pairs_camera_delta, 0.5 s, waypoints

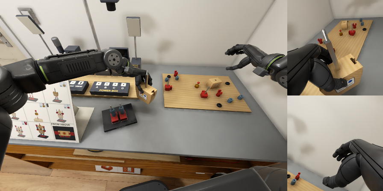R 342 -141 462, -31 6 95, 6 -100 8, 50, tips 12 8 104, 17 70 105, 3 70 105, -11 71 102, -23 73 92. L 11 -34 529, 30 83 47, -69 53 -48, 37, tips 14 -12 104, 17 -62 105, 3 -62 105, -11 -61 102, -23 -60 92. Base. Head -12 48. Camera 1351, 0 -67 -74

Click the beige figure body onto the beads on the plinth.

R: position x=+0 y=+0 z=+0 grip=+1 thumb thumb_x=+0 thumb_y=+0 thumb_z=+0 index index_x=+0 index_y=+0 index_z=+0 middle middle_x=+0 middle_y=+1 middle_z=+0 ring ring_x=+0 ring_y=+1 ring_z=+0 little little_x=+0 little_y=+0 little_z=+0 | L: position x=-60 y=-23 z=-13 rotation rx=-0.1 ry=-16.3 rz=-18.1 grip=-15 thumb thumb_x=-1 thumb_y=-43 thumb_z=-18 index index_x=+0 index_y=+25 index_z=-8 middle middle_x=+0 middle_y=+12 middle_z=-4 ring ring_x=+0 ring_y=+6 ring_z=-2 little little_x=+1 little_y=+2 little_z=+0 | base forward=+0 left=+0 turn_left=+0.0
